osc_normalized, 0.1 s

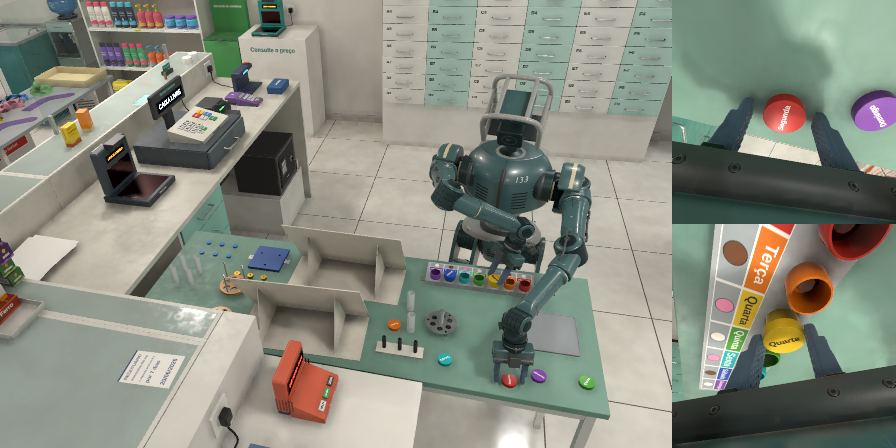R 285 47 52, 28 -26 -93, 66 75 -1, 43. L 670 172 15, 17 7 -98, -30 96 1, 64. Base. Camera 1735 194 1335, -71 -38 -60, -43 90 -6

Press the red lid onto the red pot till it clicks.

[0.000, 0.000, 0.000, 0.000, 0.000, 0.000, 0.45, 0.000, 0.000, 0.000, 0.000, 0.000, 0.000, -0.16, 0.000, 0.000, 0.000]
